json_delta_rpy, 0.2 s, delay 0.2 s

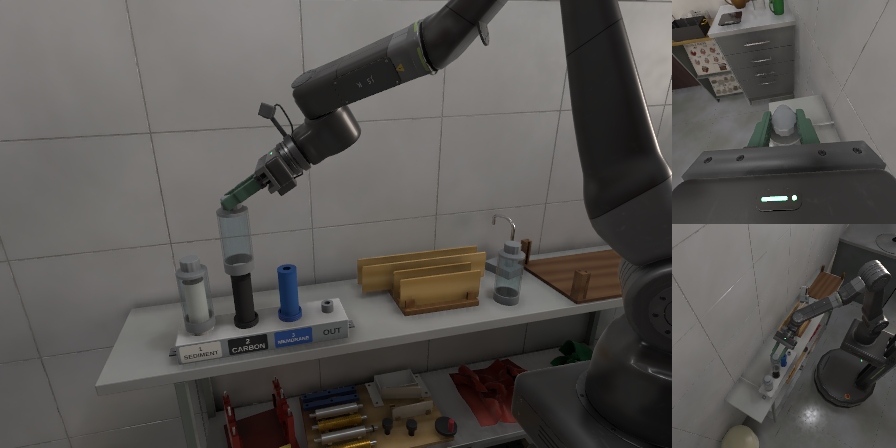R 434 541 302, 7 84 -53, 100 -8 0, 34. Base. Camera -279 491 500, 92 -18 -34, -20 -98 -3

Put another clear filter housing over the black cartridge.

{"arm": {"position": {"x": 1.8, "y": 0.0, "z": -22.5}, "rotation": {"roll": 0.0, "pitch": 0.3, "yaw": 0.0}, "grip": 0.24}}
